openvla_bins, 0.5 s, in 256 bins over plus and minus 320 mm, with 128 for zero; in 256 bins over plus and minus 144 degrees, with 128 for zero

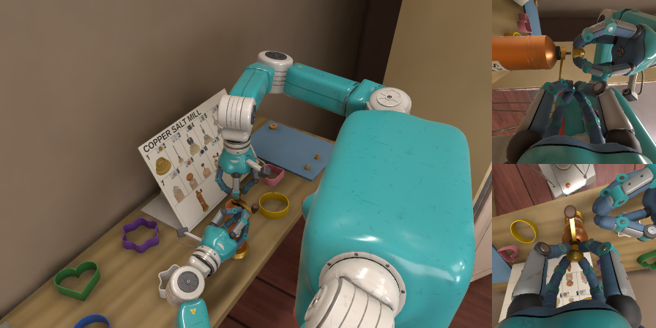R -22 61 995, -1 78 62, -100 -3 1, 20, tips 0 -16 122, 18 0 123, 0 18 123, -16 0 123. L -11 116 951, 51 -59 62, -63 -75 -20, 7, tips 0 10 123, 10 0 124, 0 -10 123, -9 0 123. Base. Camera 1697, 1 -79 -62

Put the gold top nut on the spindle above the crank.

128 130 129 128 128 128 10 128 128 128 128 128 128 128 128 128 128 128 128 128 128 128 128 128 128 13 128 128 128 128 128 128 128 128 128 128 128 128 128 128 128
